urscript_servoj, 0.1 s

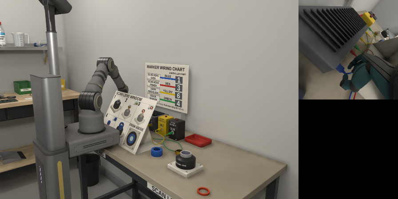R joints -35 41 -1 92 -21 60 137, 449 198 48, 3 26 -97, 0 -97 -26, 9, tips 14 24 91, 15 55 92, 5 36 62. Torso joints 595. Base. Camera -478 -1128 531, 63 75 -21, 77 -64 0
servoj([-0.6122, 0.7086, -0.0225, 1.6072, -0.3639, 1.0540, 2.3997])
rq_move(225)
set_thumb([0.014, 0.024, 0.091])
set_index([0.015, 0.055, 0.092])
set_middle([0.005, 0.036, 0.062])
set_torso([0.595])
set_base([0.000, 0.000, 0.0000])

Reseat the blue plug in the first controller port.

servoj([-0.6167, 0.7421, -0.0233, 1.5890, -0.3647, 1.0394, 2.4090])
rq_move(224)
